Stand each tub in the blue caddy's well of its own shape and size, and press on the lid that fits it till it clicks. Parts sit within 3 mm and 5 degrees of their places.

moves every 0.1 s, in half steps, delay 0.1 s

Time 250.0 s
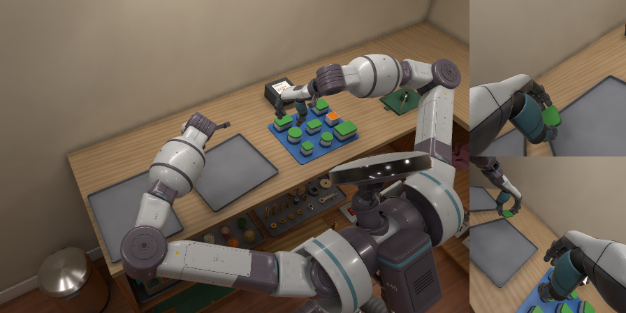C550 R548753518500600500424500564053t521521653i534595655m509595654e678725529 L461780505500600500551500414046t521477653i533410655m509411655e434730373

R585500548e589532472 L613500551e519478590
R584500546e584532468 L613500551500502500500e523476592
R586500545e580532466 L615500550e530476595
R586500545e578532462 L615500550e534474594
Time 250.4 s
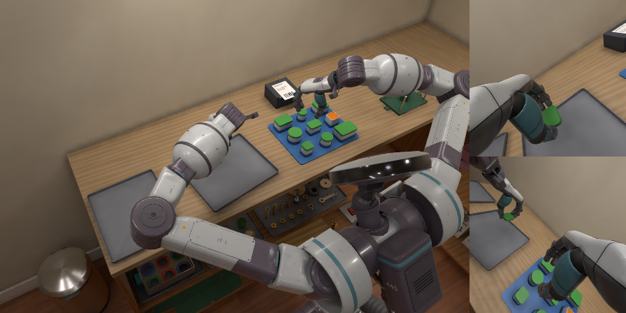C550 R566753528500600500423500564053t521521653i534595655m509595654e697732522 L485780516500600499550499413046t521477653i533410655m509411655e438725393

R587502547e574532460 L612498550e541472595
R585502548e569532459 L612498550e546480599
R584500546e565532456 L613500551e552480600
R586500545e560530457 L613502551e557482597
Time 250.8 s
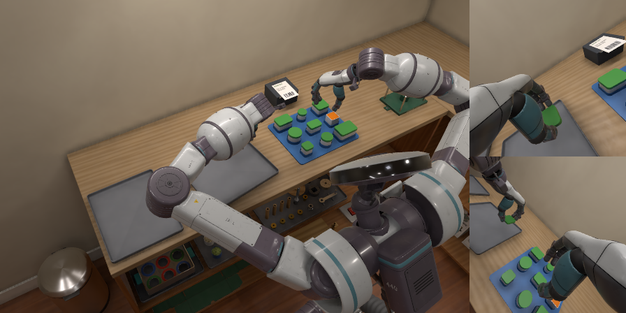C550 R585753538500600500423500564053t521521653i534595655m509595654e713739513 L510780526500600499550499413046t521477653i533410655m509411655e448720414

R587500547e556528457 L614500548502502499500e563480592
R586500545 L614500548e567484590
R584498546 L614498548e574486590
R585500548 L613500551e577492588
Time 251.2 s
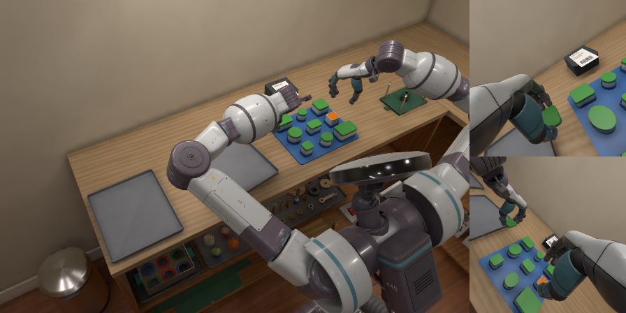C550 R603753548500600500423500564053t521521653i534595655m509595654e725746503 L534780537500600499550499413046t521477653i533410655m509411655e463716434

R585500548 L613500551e583494585
R586500545 L612500550e587496580
R586500545 L614498548t499495500m500504499e589496573
R586500545 L614500548e594498570
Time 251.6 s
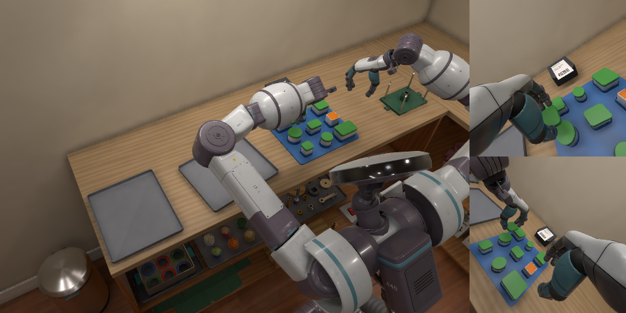C550 R622753558500600500423500564053t521521653i534595655m509595654e732750495 L558780548500600499550499413046t521478653i533410655m509411655e481715451

R587500547 L612500550e600500567
R584500546 L612500550500502500500e600512564
R584500546 L612504550e596540565
R583502544 L609510549e597544559
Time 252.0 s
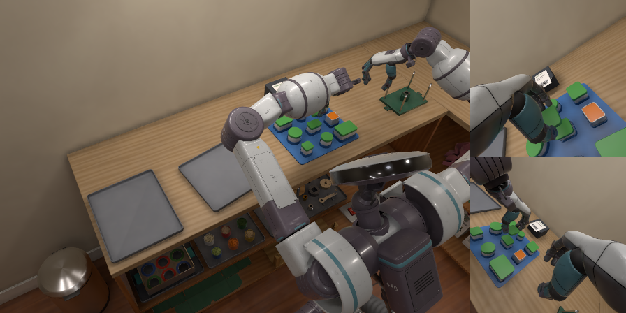C550 R640753568500600500423500564053t521521653i534595655m509595654e737753489 L583780558500600498549498413046t520478654i533411655m509411655e503719466

R570514539 L596520543
R553526528 L581526534
R527538513 L551530520
R507546503 L523530509e520534516
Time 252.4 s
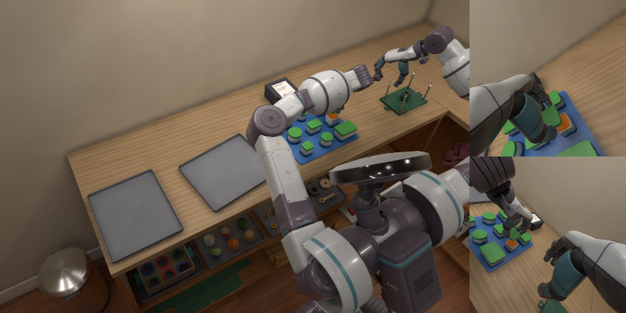C550 R652758574500600499423500564053t521521653i534595655m509595654e740756485 L600785566500600498549499413046t520478654i533411655m509411655e519725474

R497538499 L504526502e500540512
R497526499 L498518501t501494499i500502500e494530506
L498512501e494516502
R500504500 Le499510503
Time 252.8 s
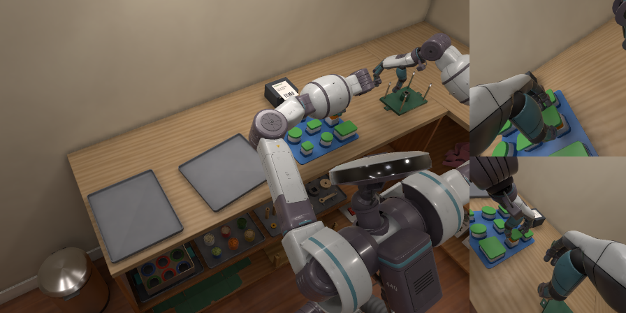C550 R651765574500600500423500564053t521521653i534595655m509595654e741757483 L601789566500600499549499413046t521478653i533411655m509411655e519731476

R500498500
L499500498
hold
hold
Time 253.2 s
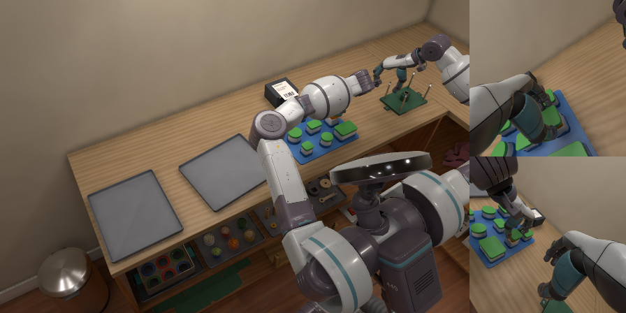C550 R651764574500600500423500564053t521521653i534595655m509595654e741757483 L601789566500600499549499413046t521478653i534411655m509411655e519732476

L499510498500502500500
L500520496
L501526497
L500526500
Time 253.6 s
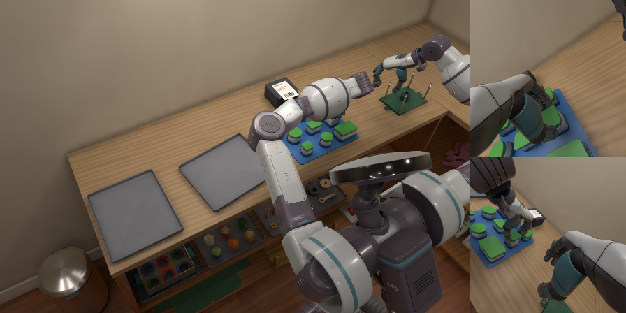C550 R651764574500600500423500564053t521521653i534595655m509595654e741757483 L601793566500600499548499412046t521478653i534411655m509411655e518734476

L500524500
L500520500500502500500
L500516500
L500514500500500500500e499516503
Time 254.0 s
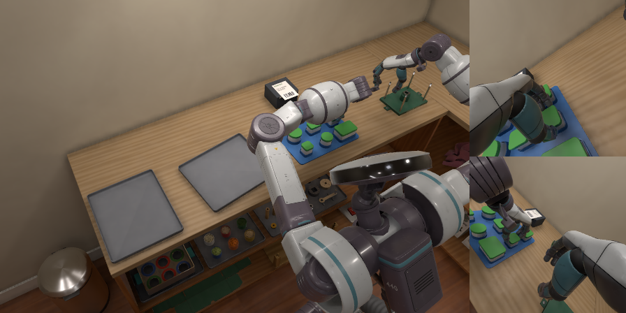C550 R651764574500600500423500564053t521521653i534595655m509595654e741757483 L601797566500600499547499412047t521478653i533411655m509412655e517736476

L502510499e499518503
Le502512503
L500508500
hold
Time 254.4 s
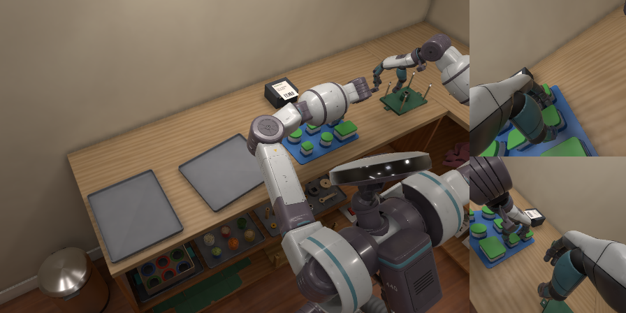C550 R651764574500600500423500564053t521521653i534595655m509595654e741757483 L601798566500600499547499412047t521478653i533411655m509411654e517739476

Lt501492499i500503499m499504499
Lt501484498i500507499m499508498
L500508500t502474495i499512497m499512496
L500512500t503469493i499514497m499515495
L500514500
L500518500t503469493i499514497
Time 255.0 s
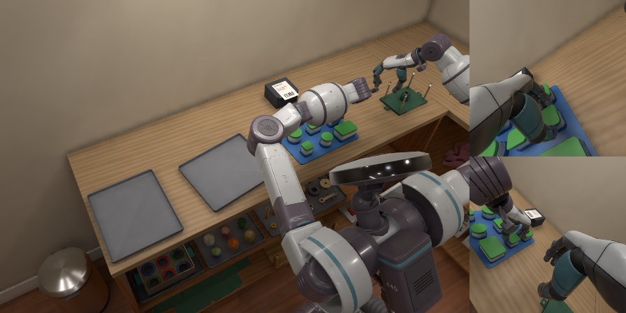C550 R651764574500600500423500564053t521521653i534595655m509595654e741757483 L601798566500600500547500412044t521477653i534412654m508412654e517739477

L500522500
L500522500
L500526500
hold
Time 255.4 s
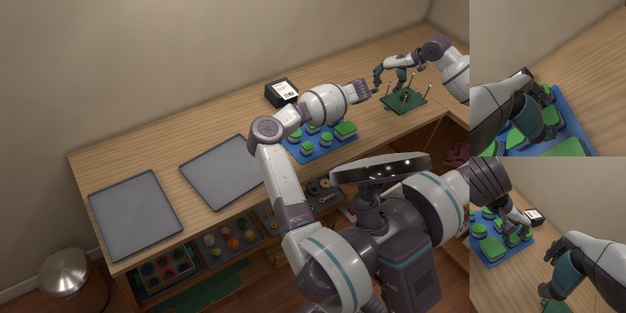C550 R651764574500600500423500564053t521521653i534595655m509595654e741757483 L601798566500600500548500412044t521477653i534412654m508412654e517740477

hold
L503518501t502473494i498512497m500512497
L502512499t501489498i499505499m500505499
L502508499t501500500i501500500m499500500
L500504500t500501500i501500500m499500500
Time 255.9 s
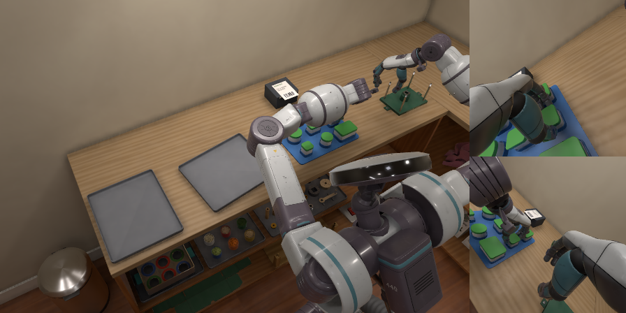C550 R651764574500600500423500564053t521521653i534595655m509595654e741757483 L601798566500600500548500412046t521478653i534411654m509412654e517739477

Li500499500m500499500
L502502499t500501500
Lt500501500i500498500m501498500
Lt500504500i500494500m500494500
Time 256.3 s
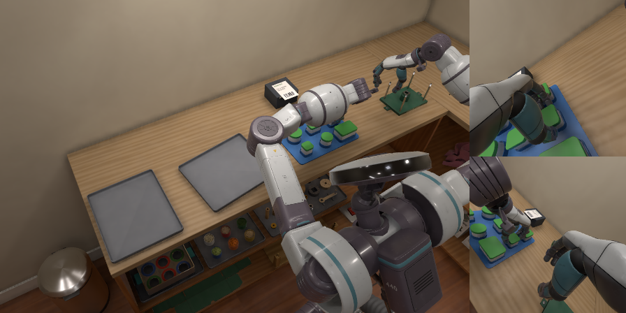C550 R651764574500600500423500564053t521521653i534595655m509595654e741757483 L601798566500600499548499412049t521479653i534410654m508410654e517740477

Lt501500500i500496500m501495500
L500488500t500503500i500495500m501492500e502488499
L498472501t500501500m501492501e503478498
L497446499t500501500i499498500m500496501e502470496
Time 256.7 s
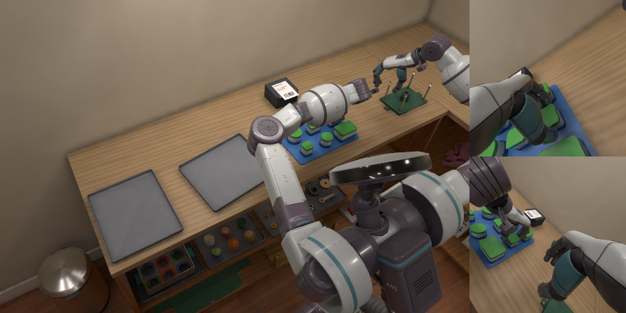C550 R652764574500600500423500564053t521521653i534595655m509595654e741757483 L601798566500600499548499412056t521481653i534405654m509405654e517739477

Re500500500 L498422497t500499500m500500501e500460493
L492406491m500502500e495452489
L487402483e484448482
L471412466e466452477
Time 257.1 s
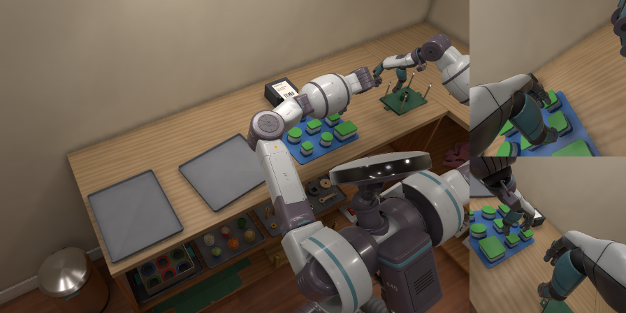C550 R652764574500600500423500564053t521521653i534595655m509595654e741756483 L600780564500600500548500412059t521482653i533403654m509402655e516728474

L457430447500500500500e450432463
L446456434e435434454
L442480428500500500500e426460455
L446498434
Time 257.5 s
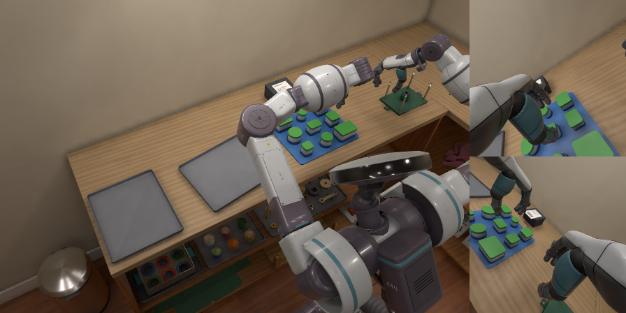C550 R651764574500600500423500564053t521521653i534595655m509595654e741757483 L591767553500600501547501412059t521481653i533403654m509402654e503716465

L455502448
L472512468
L491518487
L501516497
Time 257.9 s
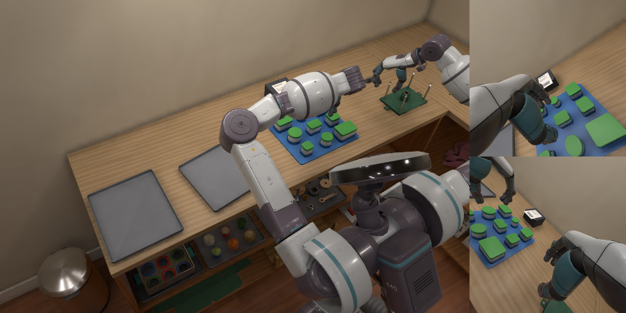C550 R651764574500600500423500564053t521521653i534595655m509595654e741757483 L582768543500600501547500412059t521481653i533403654m509402654e494717461

hold
hold
hold
hold
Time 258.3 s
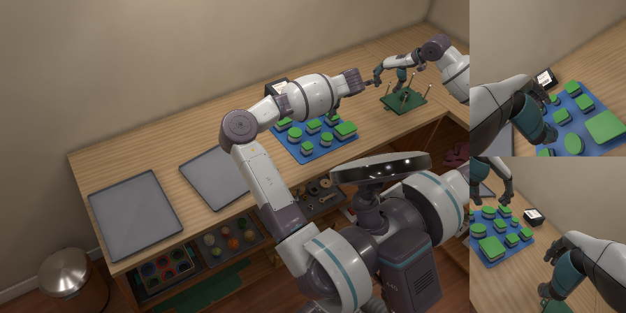C550 R651764574500600500423500564053t521521653i534595655m509595654e741757483 L583769543500600500547500412059t521481653i533403654m509402654e494717461

hold
hold
hold
hold
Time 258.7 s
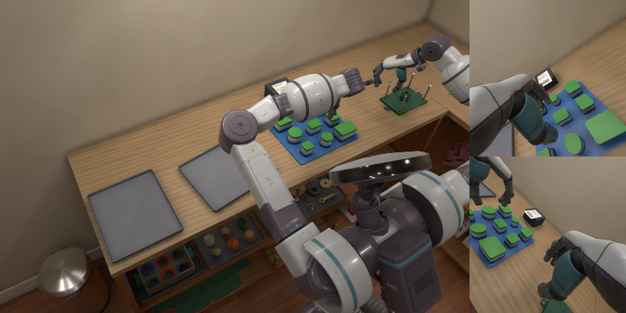C550 R651764574500600500423500564053t521521653i534595655m509595654e741757483 L583769543500600500548500412059t521481653i533403654m509402654e494717461

hold
hold
hold
hold
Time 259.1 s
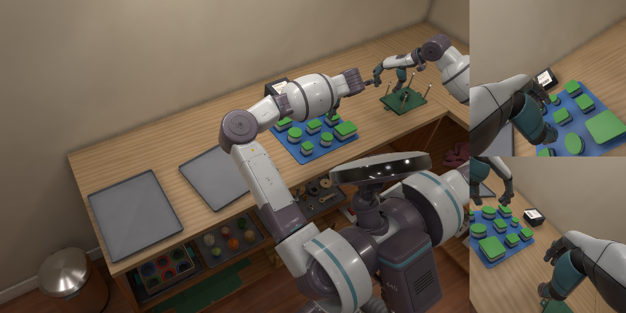C550 R651764574500600500423500564053t521521653i534595655m509595654e741757483 L583769543500600500548500412059t521481653i533403654m509402654e494717461

done
